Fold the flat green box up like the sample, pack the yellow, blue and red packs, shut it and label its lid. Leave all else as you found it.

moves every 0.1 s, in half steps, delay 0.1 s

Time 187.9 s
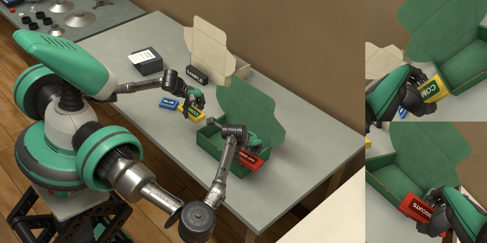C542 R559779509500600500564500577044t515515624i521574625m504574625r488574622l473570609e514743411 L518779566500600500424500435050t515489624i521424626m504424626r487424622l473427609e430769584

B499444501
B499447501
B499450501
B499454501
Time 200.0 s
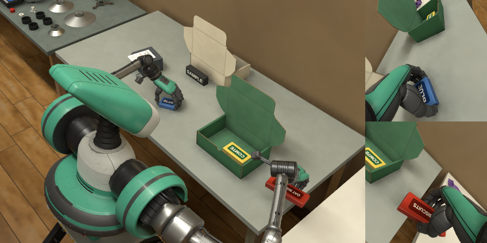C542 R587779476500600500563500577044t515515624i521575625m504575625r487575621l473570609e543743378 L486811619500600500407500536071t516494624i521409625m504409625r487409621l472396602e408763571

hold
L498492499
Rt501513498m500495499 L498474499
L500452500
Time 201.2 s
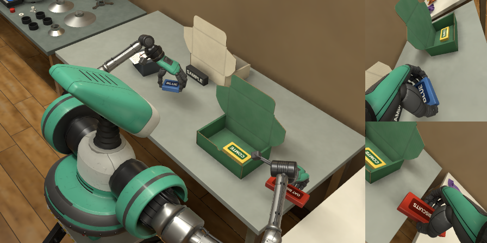C542 R587779476500600500563500577044t515515624i521575625m504575625r487575621l473570609e543743378 L494779610500600500402500520071t515495624i521410625m504409625r487409621l473413609e404756574

L555472426500466500500
L558474426498464499500
L559484427498464499500
L563494433500464500500
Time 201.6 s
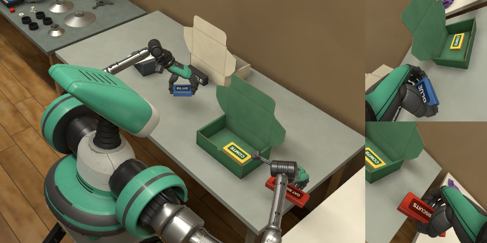C542 R587780476500600500563500577044t515515624i521575625m504575625r487575621l473570609e543743378 L506774594500600500400500493071t515495624i521410625m504409625r487409621l473413609e407756574

L567504434500464500500
L570510436498464499500
L572516438500464500500
L572518438500464500500
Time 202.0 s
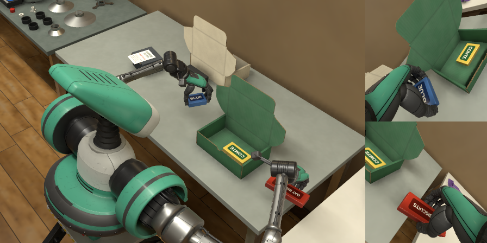C542 R587779476500600500563500577044t515515624i521575625m504575625r487575621l473570609e543743378 L521777580500600500406500467071t515495624i521410625m504409625r487409621l473413609e420760572

L572520438501464498500
L569520441501466498500
L565518445500468500500
L556514453500472500500
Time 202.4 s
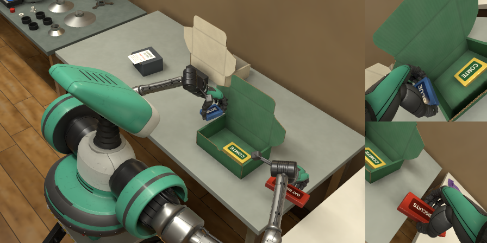C542 R587779476500600500563500577044t515515624i521575625m504575625r487575621l473570609e543743378 L537781567500600500417500444071t515495624i521410625m504409625r487409621l473413609e438763567

L541510464500478500500
L525506477501486498500
L509502489
hold
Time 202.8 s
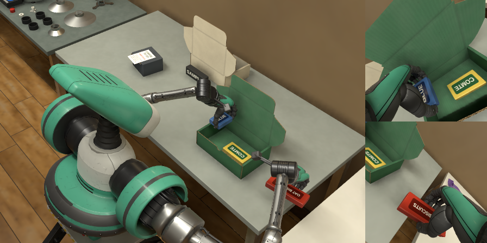C542 R587780476500600500563500577044t515515624i521575625m504575625r487575621l473570609e543743378 L543783562500600500424500435071t515495624i521410625m504409625r487409621l473413609e446763563

hold
hold
hold
L500514500
Rt502514498 L502532501e494506500
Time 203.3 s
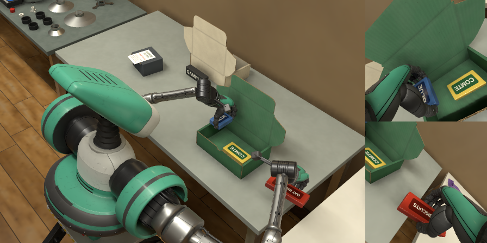C542 R587780476500600500563500577044t515515624i521575625m504575625r487575621l473570609e543742378 L543783562501600500424501435071t515495624i521410625m504409625r487409621l473413609e445764562

L502552501e490514499
L500562500
L500568500
L500568500
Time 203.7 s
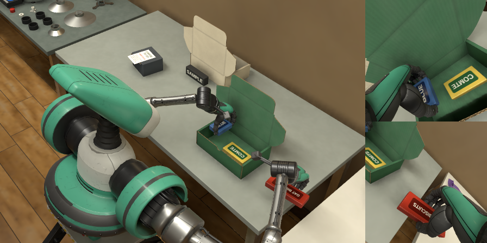C542 R587780476500600500563500577044t517515624i521575625m504574625r488574621l473570609e543743378 L543795562500600500424500435071t515495624i521410625m504409625r487409621l473413609e443768562

Rt499514498 L500556500500500500500
L500540500
L500532500
L498530499
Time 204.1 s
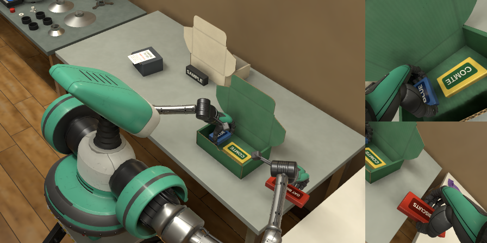C542 R587779476500600500563500577044t516515624i521575625m504574625r488574621l473570609e543743378 L544807562500600500424500435071t515495624i521410625m504409625r487409621l473413609e441772560

L498518499
L500504500
hold
Lm500504500r501503501
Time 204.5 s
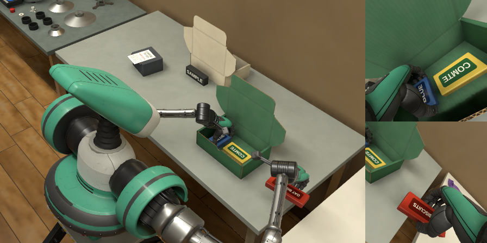C542 R587779476500600500563500577044t516515624i521575625m504574625r488574621l473570609e543743378 L543810562500600500424500435071t515495624i521410625m504409625r487409621l473413609e441773559

Lt500488500i500506501m500503500r501502500
Lt500496500i500502500m500501500r500501500
Lt500501500i500499500m500499500r500499500l500499500
Lt500501500i500499500m500499500r499498500l500498500
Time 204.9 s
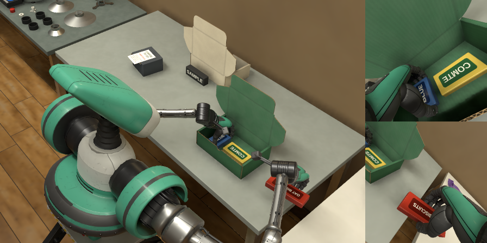C542 R587780476500600500563500577044t516515624i521575625m504574625r488574621l473570609e543743378 L543810562500600500424500435072t516496624i521409625m504409625r487409621l473413609e441773559

Lt500502500i500498500m500498500r500498500l500499500
L498500499t500502500i500498500m500497500r500497500l501500500
Lt500506500i500495500m500494500r500495500l500496499
Lt500509500i500492500m500492500r500492500l500490496
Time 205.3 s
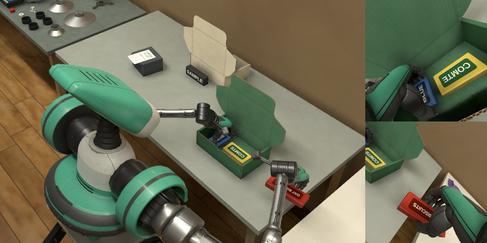C542 R587780476500600500563500577044t516515624i521575625m504574625r488574621l473570609e543743378 L543810562500600500424500435079t516499624i521406625m504405625r487405622l473411609e441773559

Li500494500m500495500r500494500l499490496
Ll500493497
L500496500
L500480500l499496498
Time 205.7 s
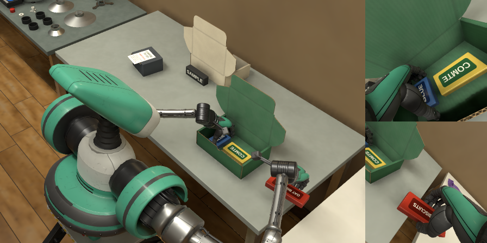C542 R587780476500600500563500577044t516515624i521575625m504574625r488574621l473570609e543743378 L543810562500600500424500435092t515507624i521400625m504400625r487399622l473401605e441773559

L500462500
L500440500e510476513
R497498503 L497424500e513468516
R493498518 L496412502
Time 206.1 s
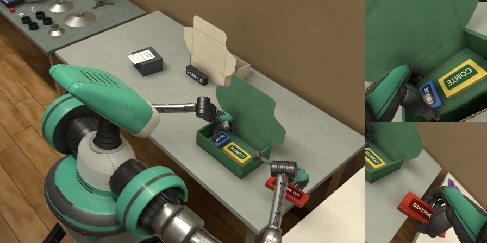C542 R587779476500600500563500577044t516515624i521575625m504574625r488574621l473570609e543743378 L543798562500600500424500435092t515507624i521400625m504400625r487399622l473402606e442768562

R484500537500502500500 L490412505
R475504557500504500500 L474426512499504502500
R466504576500506500500 L456446523499506502500
R462504591500506500500 L437468533500506500500
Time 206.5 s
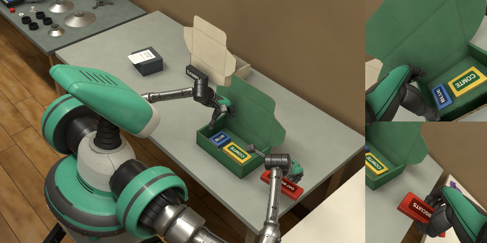C542 R582780488500600500566500575044t516515624i521575625m504574625r488574621l473570609e547752389 L538782565500600500423500437092t515507624i521400625m504400625r487399622l473402606e440763565

R458502598498508499500 L421484540500508500500
R455502599498508499500 L411494543500510500500
R455504599501506498500 L410496544500510500500e400488525
R458504598501506498500 L410498544499508502500
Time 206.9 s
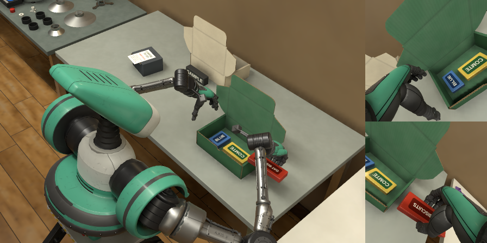C542 R573781509500600500570500572044t516515624i521575625m504574625r488574621l473570609e551761411 L520780574501600501418501442092t515507624i521400625m504400625r487399622l473402606e421762571

R460504597500508500500e501510601 L410496544499508502500
R457504597500508500500 L415498541499510502500
R457504597501506498500t499513498 L424498537500508500500
R460504590501506498500 L440498530500506500500
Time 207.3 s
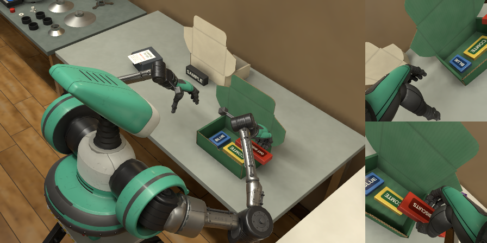C542 R564782531500600500573501568044t516515624i521575625m504574625r488574621l473570609e550763433 L501779582500600501415501447092t515507624i521400625m504400625r487399622l473402606e399757573

R465504581501506498500 L458498522499504502500
R472502563501504498500 L478500510
R481502544
R492500522500502500500
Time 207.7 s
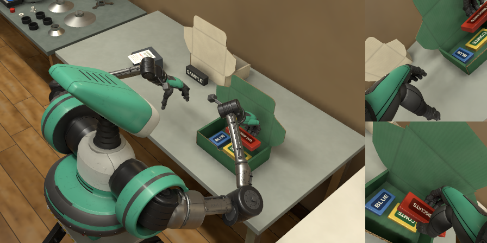C542 R558783545500600500576500565044t515515624i521575625m504574625r488574621l473570609e546762448 L496779585500600500414500449092t515507624i521400625m504400625r487399622l472402606e393754572

hold
hold
hold
R500518500
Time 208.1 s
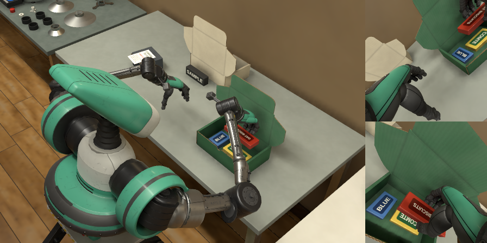C542 R558783546500600499576500565044t515515624i521575625m504574625r488574621l473570609e545762449 L496779585500600500414500449092t515507624i521400625m504400625r487399622l472402606e393754572

R500538500
R500554497e497518485
R500560497e496520483
R498558499e495520488
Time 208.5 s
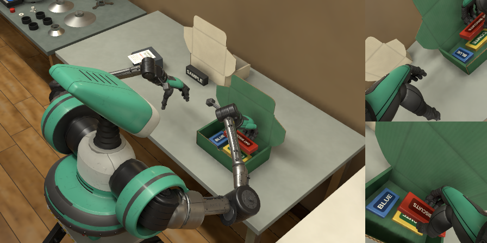C542 R558794546500600500576500565044t515515624i521575625m504574625r488574621l473570609e544766447 L496779585500600500414500449092t515507624i521400625m504400625r487399622l472402606e393754572

R500548500
R500538500
R498532499 L500498500
R498518499
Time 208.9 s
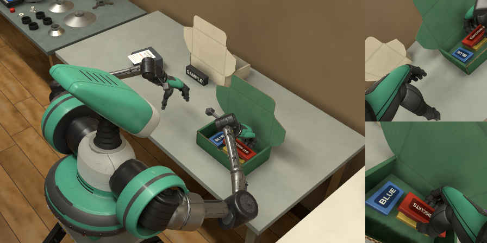C542 R558803546500600499576501565044t515515624i521575625m504574625r488574621l473570609e543769445 L496779585500600500414500449092t515507624i521400625m504400625r487399622l472402606e393754572

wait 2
Rt500510499i500494499m500496499
Rt500503500i500498500m500499500r500499500
Rt500499500i500501500m500501500r500501500l500501500
Rt500499500i500502500m500502500r500502500l500502500
Rt500499500i500502500m500502500r500503500l500503500
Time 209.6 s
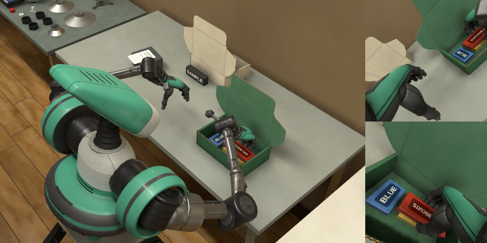C542 R558804546500600500576500565048t516513624i521576626m504576626r487575621l473571609e543769445 L496779585500600500414500449092t515507624i521400625m504400625r487399622l472402606e393754572

Rt500498500i500502500m500502500r500503500l500503500
Rt500495500i500506500m500506500r500506500l500507500
Rt500492500i500510500m500510500r500510500l500517500
R500500500t500495500r500509500
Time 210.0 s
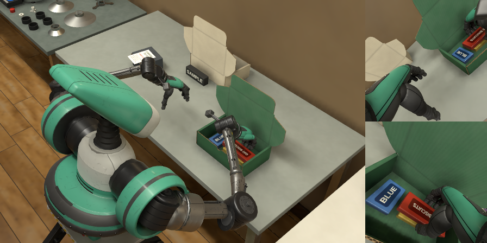C542 R558804546500600500576500565059t515509625i521582626m504582626r487582621l473581610e543769445 L496779585500600500414500449092t515507624i521400625m504400625r487399622l472402606e393754572

hold
hold
hold
R500496500 L500498500498500499500
R500480500 L504492501495500496500
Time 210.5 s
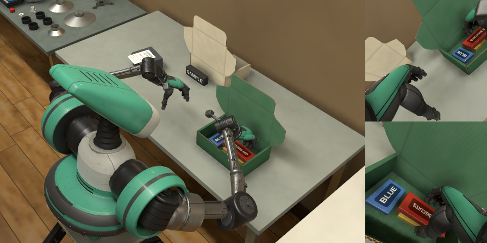C542 R558804546500600500576500565066t515506625i521587626m504587626r487588621l473589609e543769445 L496779585500600500414500449092t515507624i521400625m504400625r487399622l472402606e393754572

R500458500 L509482502488500492500
R501436498502500501500 L516470503481500489500
R504418495 L521464503476498485500
R510412485506498505500 L526460501472498481500
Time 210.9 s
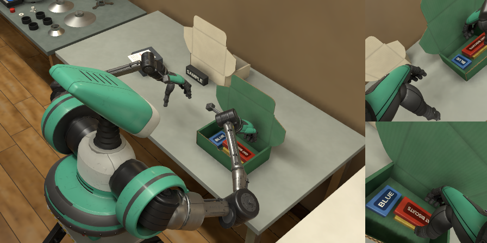C542 R558791546499600500576500565066t515506625i521587626m504587626r487588621l473589609e545765447 L499774585508599487414500449092t515507624i521400625m504400625r487399622l472402606e395755572

R519412472509498511500e523472473 L527456502467498480500
R530422452515498516500 L529454503467500480500
R540430437522496521500 L529454503467500480500
R547440427523494525500 L527458502467498480500
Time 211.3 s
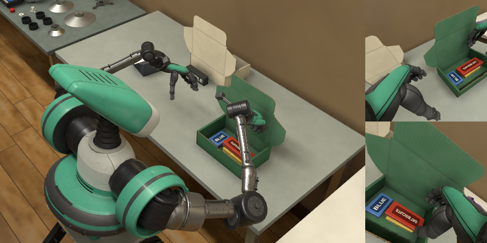C542 R564774537489599512574501567066t515506625i521587626m504587626r487588621l473589609e550762436 L506764585523590463414500448092t516507624i521400625m504400625r487399622l472402606e399757573

R551442422525494526500 L527456502467498480500
R552444421526496528500 L527456502469498481500
R552446421528496529500 L529458503469498481500
R552446421526496528500 L526462504470498480500
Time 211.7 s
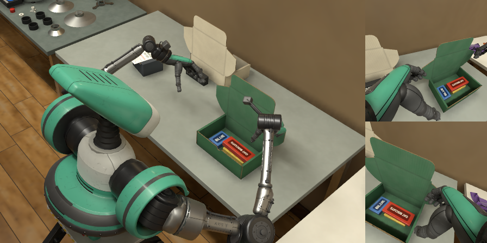C542 R574761520469590530572502570066t515506625i521587626m504587626r487588621l473589609e551762418 L513754585535574443415500447092t516507624i521400625m504400625r487399622l472402606e405759573

R552446423526494528500 L523466501473498482500
R544450435526494528500 L517472501479498487500
R534458450528496526500 L513480500484500491500
R517468477526496525500 L507490501491500495500
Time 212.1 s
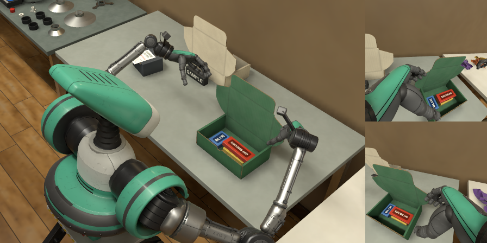C542 R583750506451574546568501573066t515506625i521587626m504587626r487588621l473589609e550763409 L517747585543560432416500446092t516507624i521400625m504400625r487399622l472402606e410762572

R502478504522496524500
R491490523516496519500 L499498502
R485498530512498513500
R489500519
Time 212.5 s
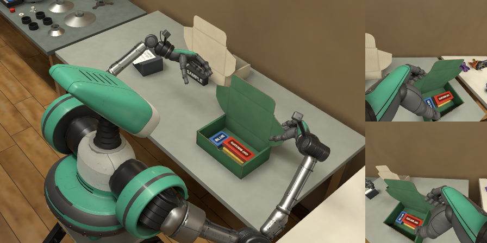C542 R581746510440560553566500575066t515506625i521587626m504587626r487588621l473589609e549766412 L517747585543559432416500446092t515507624i521400625m504400625r487399622l472402606e410762572

R495500506
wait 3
Li500499500r500502500
Lt500502500i501497500m501498500r500519499l500504502
Lt500504499i502496499m502496500r501548484l503534502
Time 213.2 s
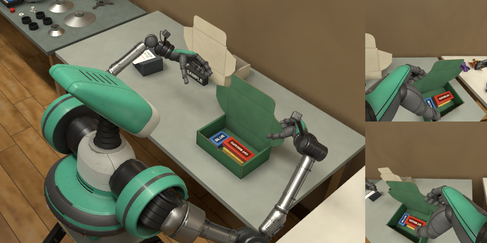C542 R581746511439559554566500575066t515506625i521587626m504587626r487588621l473589609e549766413 L517747585543559432416500446092t515507624i521399625m504400625r487401622l472402606e410762572

Lt500505499i502496499m502494500r502555459l507557482
Lr503538447l506550458
Lm501497500r501514462l503524456
Lr501502484l500503471
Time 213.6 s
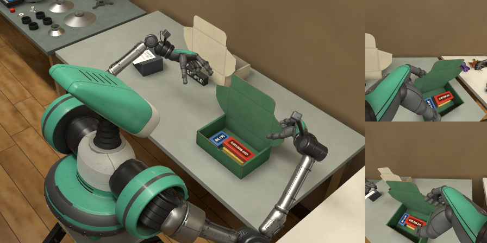C542 R581746511440559554566500575066t515506625i521587626m504587626r487588621l473589609e549766413 L517747585543559432416500446096t515512623i523396625m506394625r490460575l479462579e410762572

Lr500500496l500500491
Ll501500498
Rt499498500i501503500m500502500r500499500 Ll501500498
Rt499493500i501509500m501506500r500484496l500494501
Rt500486500i502515500m501513501r501464481l504468497
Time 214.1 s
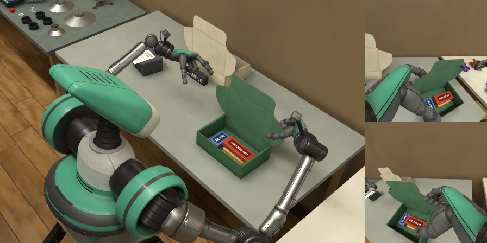C542 R581746511440559554566500575068t515505625i521589626m504588626r487587621l473588609e549766413 L517747585543559432416500446096t516512623i523395625m506393626r490460567l479462561e410762572

Rt500485499i502515499m502516500r502456458l506451475
Rt500489498m502513499r502471453l505460453
Rm501507499r501488469l501484455
Rl499500475
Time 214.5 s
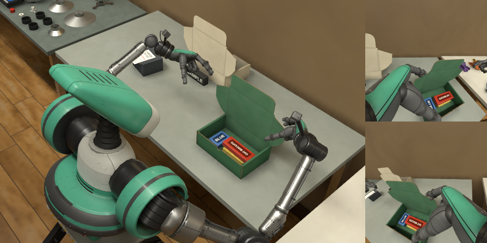C542 R581746511440559554566500575096t515489623i523604625m506605626r489541576l479537576e549766413 L517747585543559432416500446096t516512623i523395625m506393626r490460566l479461560e410762572

Rt500499500r501500498l500501494
Rr501500498l501500498
Rl501500498
R500498503t500503501i500497501m500498500r500500496 L503498500t499493502i500503501m500503500
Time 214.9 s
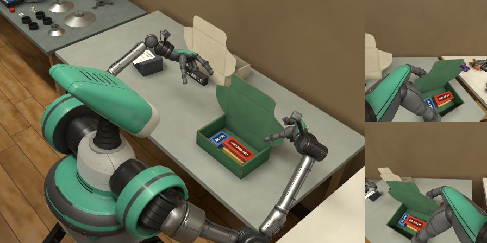C542 R581746511440559554566500575096t515488623i523604625m506606625r490540570l479538561e549766413 L517747585543559432416500446096t516512623i523395625m506393626r490460566l479461560e410762572

R507492514503498500500t500508502i500491501m500492500 L515492505500502497500t499487502i500509501m500509500
R516486527504496501500t500512501i500488500m500488500 L529486512498502496500t500485501i501512501m500512500
R528478545506496502500t500512501i501490500m500488500 L548478520497504495500t500489500i501510500m500511500
R536472557507496504500t500510500i501491499m500488500 L562470526498506493500t500492499i500508499m500512500
